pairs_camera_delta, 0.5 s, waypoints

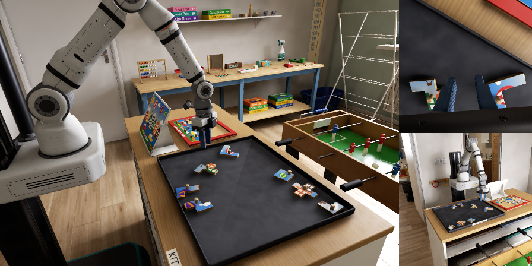R 26 40 1001, 7 91 42, 56 -38 73, 28. Base. Camera 536, -5 -90 -42

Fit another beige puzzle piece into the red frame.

position x=+3 y=+58 z=-80 rotation rx=+0.9 ry=+13.2 rz=+7.2 | base forward=+0 left=+0 turn_left=+0.0
